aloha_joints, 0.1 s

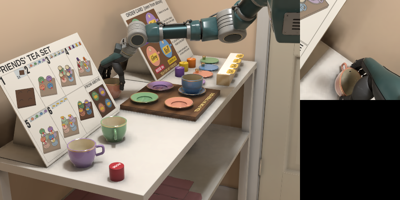R joints 29 43 -31 76 28 -57 36, 623 -360 831, -1 0 -100, 95 -31 -1, 68, tips 15 6 124, 21 88 125, 4 89 126, -12 84 122, -28 85 109. Torso joints 767. Base. Camera 207 1291 1433, 15 -92 -36, -99 -16 -2
[0.515, 0.745, -0.534, 1.331, 0.496, -0.994, 0.627, 0.71, 0.015, 0.006, 0.124, 0.021, 0.088, 0.125, 0.004, 0.089, 0.126, -0.012, 0.084, 0.122, -0.028, 0.085, 0.109, 0.767, 0.000, 0.000, 0.000]

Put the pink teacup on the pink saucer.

[0.479, 0.775, -0.507, 1.458, 0.446, -1.098, 0.737, 0.55, 0.015, 0.013, 0.125, 0.021, 0.082, 0.125, 0.004, 0.087, 0.126, -0.012, 0.083, 0.122, -0.028, 0.085, 0.109, 0.767, 0.000, 0.000, 0.000]
